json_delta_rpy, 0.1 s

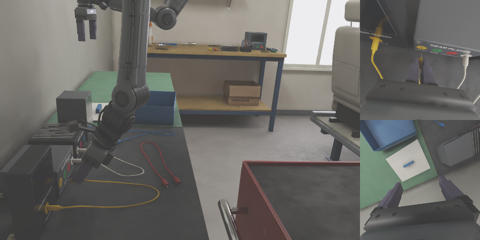R 515 3 375, 0 0 -100, 0 100 0, 94. L 262 593 57, 52 15 -84, 27 -96 0, 11. Base. Camera -149 1301 511, 17 -93 -33, -98 -20 4

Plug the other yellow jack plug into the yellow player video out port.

{"left": {"position": {"x": 1.1, "y": 0.3, "z": -1.2}, "grip": 0.00}}
